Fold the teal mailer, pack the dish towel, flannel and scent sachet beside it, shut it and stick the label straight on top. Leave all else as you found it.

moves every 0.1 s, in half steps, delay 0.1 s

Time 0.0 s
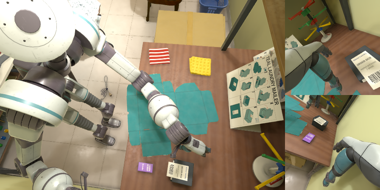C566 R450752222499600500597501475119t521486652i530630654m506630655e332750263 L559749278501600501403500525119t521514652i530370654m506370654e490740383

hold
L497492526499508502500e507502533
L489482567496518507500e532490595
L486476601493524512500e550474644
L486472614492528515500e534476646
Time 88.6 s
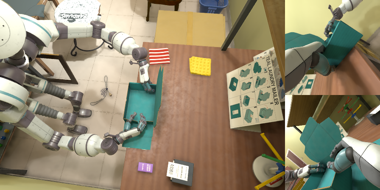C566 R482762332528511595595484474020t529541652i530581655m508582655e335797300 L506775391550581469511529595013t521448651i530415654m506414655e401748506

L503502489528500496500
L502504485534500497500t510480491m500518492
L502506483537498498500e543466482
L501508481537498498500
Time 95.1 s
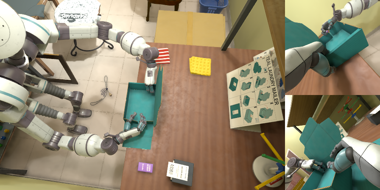C566 R482762332528511595595484474020t529541652i530581655m509582655e335797300 L505775390515597481510518598010t521453651i529423654m506422656e417740494

L507510509486498502500m501516493
Lt504476490m501517492
hold
hold
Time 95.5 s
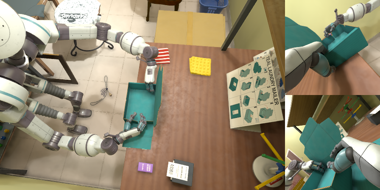C566 R482762332528511595595484474020t529541652i530581655m509582655e335797300 L505775390515596476510523597009t521452651i529423654m506422656e415742495

hold
hold
Lt504478491
L504506501498500501500i501518493
L504506501496500501500
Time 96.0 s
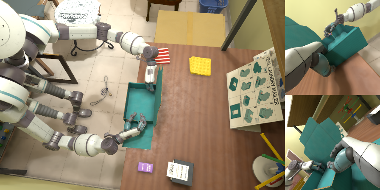C566 R482762332528511595595484474020t529541652i530581655m509582655e335797300 L505775391515596476510523597003t521450650i529427653m506426654e415742495

L506506507488500501500i500518493
L506506513480498503500e480518512
L507506519474498503500e475524513
L508506521472500504500
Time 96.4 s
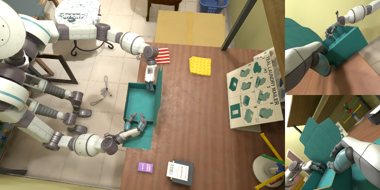C566 R482762332528511595595484474020t529541652i530581655m509582655e335797300 L505776391514594468509531594003t521450650i530426654m507425655e412745496

L508504521478500502500t504476489i499517493m500512495
L508504521
hold
hold
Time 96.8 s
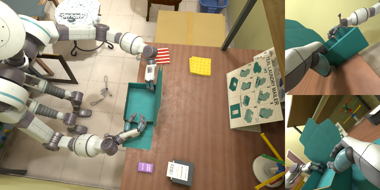C566 R482762332528511595595484474020t529541652i530581655m509582655e335797300 L505776391515592464508535593004t521450650i529426653m506425655e411746497

hold
L506502515493502491500t504479492i500516495m500511495
L503502510502500479500t503484494i500513496m500509495
L499500504507500471500t502488496i500511497m500509496
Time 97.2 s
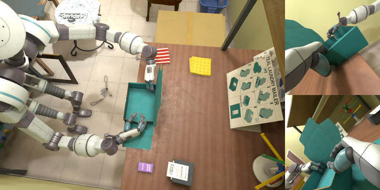C566 R482762332528511595595484474020t529541652i530581655m509582655e335797300 L505775392521593469509530595004t522448650i529425653m506423656e411745499

L498500499510498468500t501492497i500510497m500509496
L499500496514496467500t501494498i500509498
L498500492518496468500t501495498i500508498m500508496
L497502490521494469500t501495498i500507498
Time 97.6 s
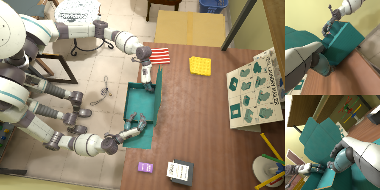C566 R482762333527511596595484474020t529541652i530581655m509582655e335797300 L505775391541589481512516598005t522450651i529426653m506424655e408743503

L497502490520494468500i500505499m500505497
R502532501507500502500 L495504491518496466500i500504499m500504498
R502526501506498500500 L495502491514498467500i500503500m500503499e485500514
R501520504505498496500e494502510 L498504492509498464500i500502500e478506517
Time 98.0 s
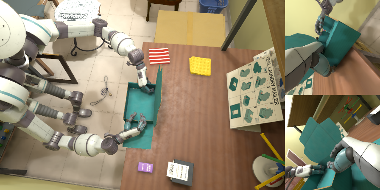C566 R482762333527511596595483475020t529541652i530581655m508582655e335797301 L504774390561579494510500599006t523453652i529428653m506427654e407742505

R501512504506500490500e492502502 L497502497504500462500t499490497m500501500
R501504502505500488500e496502499 L495506497502500462500
R501498502505500488500e498500501 L495502497501502465500
R502500501504500491500 L497506497501502473500i500503499m500502500
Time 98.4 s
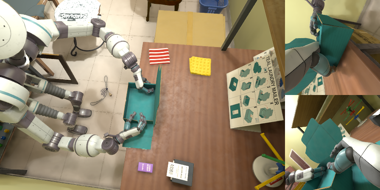C566 R481760333527509596594477475024t526536653i530581655m506580654e335797298 L504773390578562495509496599006t524453652i530427654m506427654e401746509

L499520498500500484500
L501532498499500488500
L499536498497502488500t499492498i500504499m500504498
R504510499502498499500 L499540498496502487500
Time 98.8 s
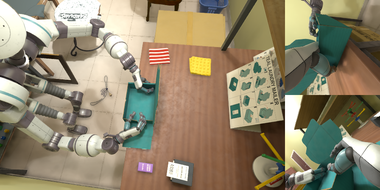C566 R482760333528508596593475475025t524536653i530581655m506581654e335797299 L504773390579561495509496600006t523454652i530428653m506428655e400746509

L499544498498502484500m500503498
R504508501 L499544498t499491497
hold
L499542498499502480500
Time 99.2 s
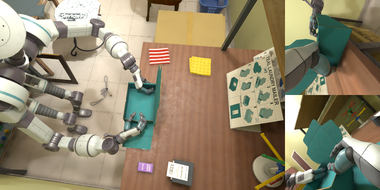C566 R482760333527507596594475475024t524537653i530581655m506581655e335797299 L504774389578563495509497600005t523455653i529429653m506429654e401746509

hold
hold
Rt496497501
Rt496496501
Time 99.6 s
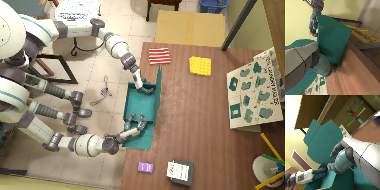C566 R482760333527507596594475475024t524537653i530581655m506582655e335797299 L504774389578563495509497600005t523455653i529429653m506429654e401746509

Lt500493498i500502499
Rt495496500 Lt500498500i500501500m500501500
Lt500501500i500499500m500499500
Rt494496500 L498540501
Rt494495500 Li500498500m500498500
Lt500500499i500497501m500498500
Lt500502500i500495501m500497500
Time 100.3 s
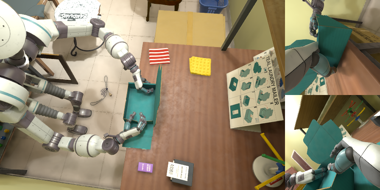C566 R482760333527507596594475475026t522535653i530581655m506582655e335797298 L504774389578563494510497599009t523458653i529430653m506427654e401746509

Lt500507500i501488501m500492500
Rt495495499 Lt500512501i501481502m500489501
Lt499513500i501475502m500487501
Rt494495500 Lt499512500i501473501m500488500
